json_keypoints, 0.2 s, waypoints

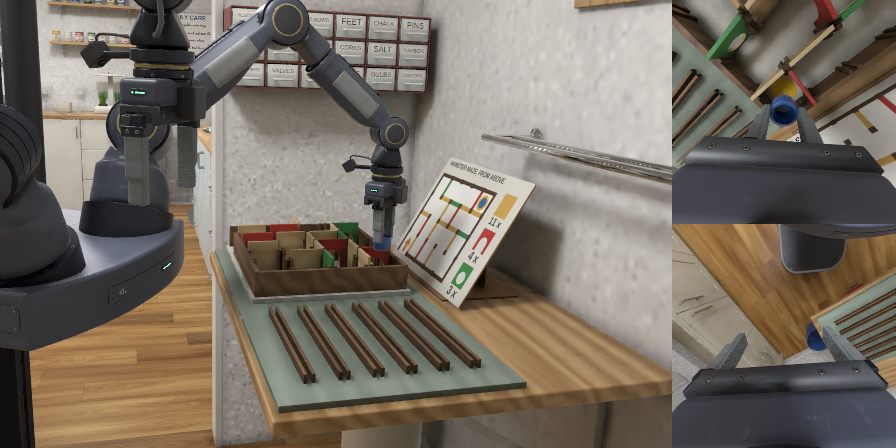R 321 -229 1124, 0 0 -100, 0 100 0, 110. L 481 475 913, 0 0 -100, 29 96 0, 38. Base. Camera 676 -943 1265, -20 95 -22, 98 22 4
{"right": {"points": [321.4, -229.1, 1244.3, 321.1, -294.3, 1124.3, 321.0, -164.3, 1124.2]}, "left": {"points": [481.1, 475.1, 1033.3, 489.4, 502.7, 913.2, 472.4, 447.1, 913.3]}, "base": [0.0, 0.0, 0.000]}

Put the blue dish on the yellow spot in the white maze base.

{"right": {"points": [321.4, -229.0, 1244.3, 321.1, -294.1, 1124.4, 321.1, -164.1, 1124.3]}, "left": {"points": [482.0, 474.1, 1027.4, 489.7, 499.8, 907.3, 473.9, 448.0, 907.4]}, "base": [-0.2, 0.1, 0.000]}
